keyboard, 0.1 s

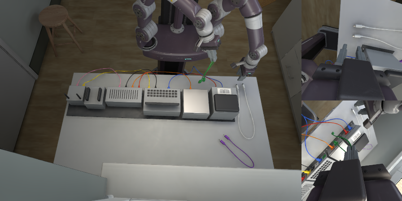R 297 853 609, 41 86 -30, 77 -50 -40, 3. L 496 1033 612, 0 100 0, -1 0 -100, 30. Base. Camera 1139, -2 91 41, 100 2 0

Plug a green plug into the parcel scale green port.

R> d5 f3 k1 q4 j1 x2
